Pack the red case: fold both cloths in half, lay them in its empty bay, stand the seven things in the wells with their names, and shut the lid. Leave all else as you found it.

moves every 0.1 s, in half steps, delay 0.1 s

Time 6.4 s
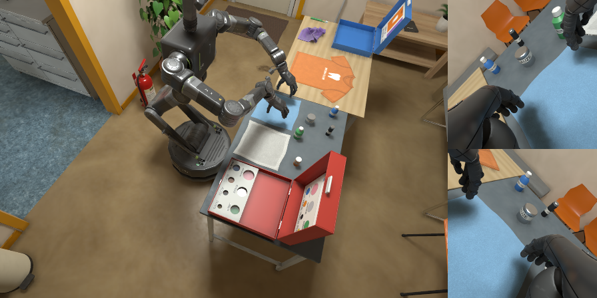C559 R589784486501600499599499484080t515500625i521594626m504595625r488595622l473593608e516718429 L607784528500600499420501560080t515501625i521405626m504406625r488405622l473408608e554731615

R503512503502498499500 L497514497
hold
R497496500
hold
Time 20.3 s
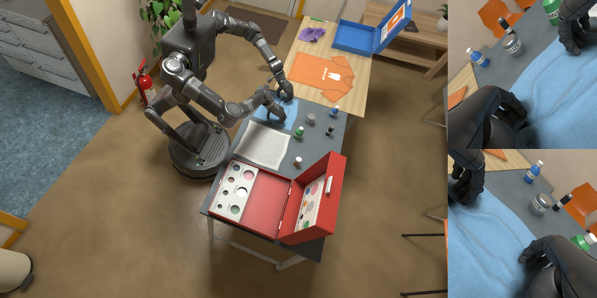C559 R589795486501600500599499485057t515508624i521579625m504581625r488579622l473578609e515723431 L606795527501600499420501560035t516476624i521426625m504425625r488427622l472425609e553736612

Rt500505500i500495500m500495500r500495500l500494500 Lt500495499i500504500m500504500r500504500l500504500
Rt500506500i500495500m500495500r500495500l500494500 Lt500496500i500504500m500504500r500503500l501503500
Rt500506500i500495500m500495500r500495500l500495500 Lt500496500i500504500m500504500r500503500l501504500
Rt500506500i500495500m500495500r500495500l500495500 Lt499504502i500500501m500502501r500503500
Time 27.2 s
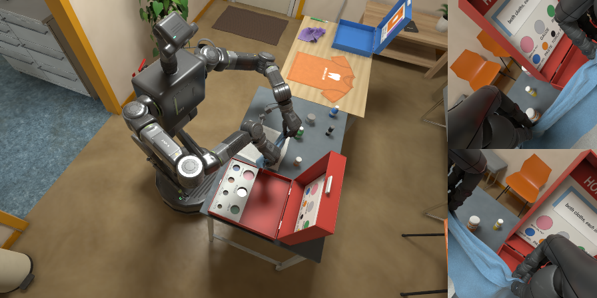C559 R559749383501600500592499461000t515535625i521549625m504550626r488547622l473549609e475698342 L585749417501600499437501578000t515460626i521447626m504448626r488453622l472451609e562719514

B507480490
B503491496
hold
hold
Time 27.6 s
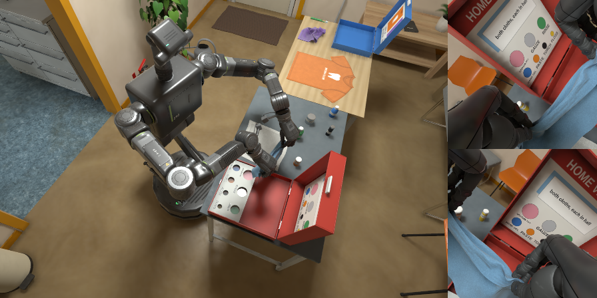C559 R556749376501600500591499459000t515535625i521549625m504550626r488547622l473549609e471698336 L583749410501600499439501579000t515460626i521447626m504448626r488453622l472451609e561719507

hold
R496498495
hold
hold
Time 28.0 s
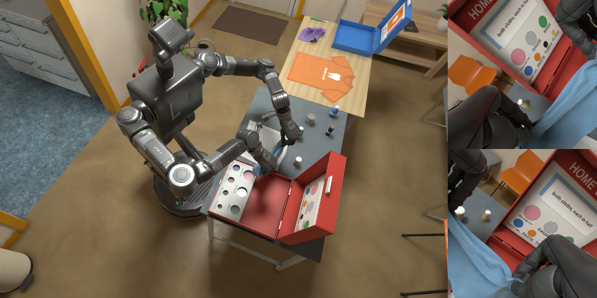C559 R557749376501600500591499459000t515535625i521549625m504550626r488547622l473549609e471698336 L583749411501600499439501579000t515460626i521447626m504448626r488453622l472451609e561720507

hold
hold
hold
hold
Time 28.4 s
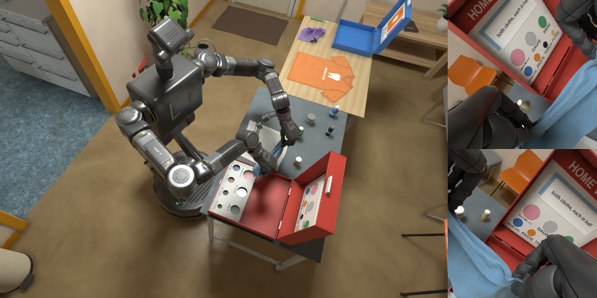C559 R557749376501600500591499459000t515535625i521549625m504550626r488547622l473549609e471698336 L583749411501600499439501579000t515460626i521447626m504448626r488453622l472451609e561719507

hold
hold
hold
hold
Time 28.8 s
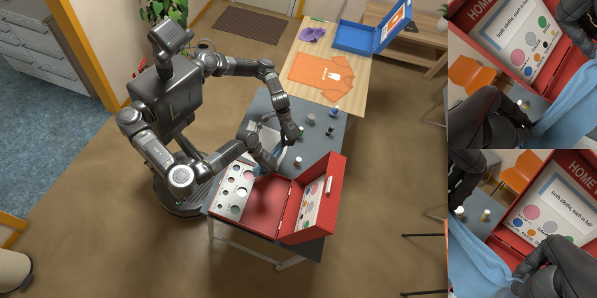C559 R557749376501600500591499459000t515535625i521549625m504550626r488547622l473549609e471698336 L583749410501600499439501579000t515460626i521447626m504448626r488453622l472451609e561720507

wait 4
R488498479500496500500 L485496481499496498500
R479496452499490498500 L472496459499490498500
R468496420500486497500 L456494433499486498500
R463494404499482496500 L450494417499482498500
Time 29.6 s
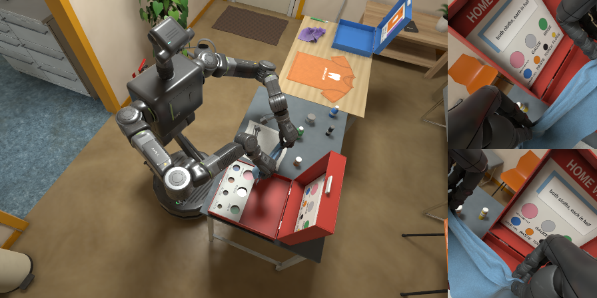C559 R554749369502600499593498464000t515535625i521549625m504550626r488547622l473549609e465698331 L579749404501600498435502576000t515460626i521447626m504448626r488453622l472451609e562722500

R464496395499480496500 L448494408497480497500
R470494393499480496500 L451496408496480495500
R480496393499480496500 L461494408496480495500
R491496394498482494500 L472496409496480495500
